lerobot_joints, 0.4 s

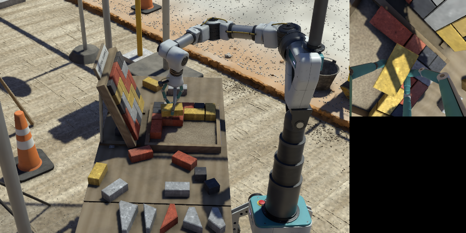R joints 81 37 -80 91 -109 100 -42, 567 -165 971, 10 -19 -98, 5 -98 19, 31, tips 0 -57 200, 5 1 198, -4 1 198. Torso joints 407. Base. Camera 646 1798 2288, -4 -82 -58, -100 5 0
{"j1.pos": 81.1, "j2.pos": 37.2, "j3.pos": -79.6, "j4.pos": 91.3, "j5.pos": -109.3, "j6.pos": 99.8, "j7.pos": -41.8, "grip.pos": 18, "thumb_x.pos": 0.0, "thumb_y.pos": -56.5, "thumb_z.pos": 199.7, "index_x.pos": 5.2, "index_y.pos": 0.7, "index_z.pos": 197.6, "middle_x.pos": -4.3, "middle_y.pos": 0.6, "middle_z.pos": 197.6, "t1.pos": 406.9, "forward.pos": 0.0, "left.pos": 0.0, "turn_left.pos": 0.0}

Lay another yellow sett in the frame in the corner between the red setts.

{"j1.pos": 81.2, "j2.pos": 30.3, "j3.pos": -80.1, "j4.pos": 90.7, "j5.pos": -110.5, "j6.pos": 103.3, "j7.pos": -28.5, "grip.pos": 18, "thumb_x.pos": 0.0, "thumb_y.pos": -33.4, "thumb_z.pos": 198.0, "index_x.pos": -6.1, "index_y.pos": -13.6, "index_z.pos": 190.0, "middle_x.pos": 6.6, "middle_y.pos": -14.6, "middle_z.pos": 190.1, "t1.pos": 407.0, "forward.pos": 0.1, "left.pos": -0.1, "turn_left.pos": 0.0}
